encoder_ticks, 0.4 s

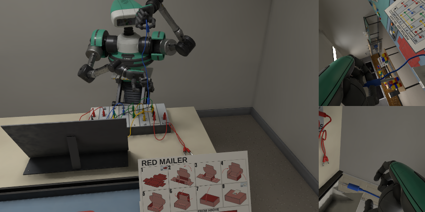R joints 69 3 -50 79 69 -49 -90, 586 202 305, 78 46 -43, -51 86 0, 27, tips 16 18 106, 16 76 107, 7 44 74, -10 40 66, -22 39 60. L joints 109 39 -45 89 58 -86 -45, 582 226 625, 78 45 -44, -50 87 0, 2, tips 17 -34 106, 19 -57 107, 6 -45 63, -10 -43 56, -22 -42 51. Torso joints 265. Base. Camera 1865 449 924, -87 -11 -48, -13 99 0
2834,2079,1476,2944,2835,1492,1021,27,16,18,106,16,76,107,7,44,74,-10,40,66,-22,39,60,3287,2497,1536,3065,2705,1075,1541,2,17,-34,106,19,-57,107,6,-45,63,-10,-43,56,-22,-42,51,265,0,0,2048

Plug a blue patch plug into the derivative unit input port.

2843,2035,1440,2932,2636,1534,1215,27,16,18,106,16,76,107,7,44,73,-10,40,65,-21,40,59,3288,2496,1536,3065,2705,1075,1541,0,17,-42,102,20,-48,103,6,-44,63,-10,-44,56,-22,-41,51,265,0,0,2048
